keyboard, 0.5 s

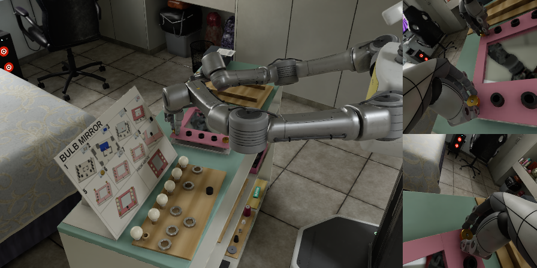R -23 862 1441, -1 100 -1, -45 1 89, 18, tips 16 33 134, 26 67 136, 7 67 135, -11 46 61. L -99 861 1223, -1 100 -1, 23 -1 -97, 18, tips 16 -33 134, 26 -67 135, 6 -67 135, -11 -46 60. Base. Camera 1740, 0 59 81, 100 1 0

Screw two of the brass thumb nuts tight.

R> a1 s1 e30 x15 L> a1 e30 x15 thumb -1 1 0 index 0 1 -1
